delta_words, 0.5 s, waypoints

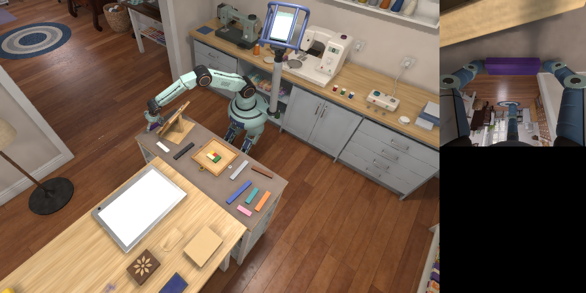R -486 1237 1193, -32 90 30, -92 -22 -33, 114, tips 0 -65 147, 56 32 147, -56 32 146. Base. Camera 2126, 0 79 62, 100 0 0

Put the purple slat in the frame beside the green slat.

R right 0 close 25t500508500i490494500m512494500 B500500500
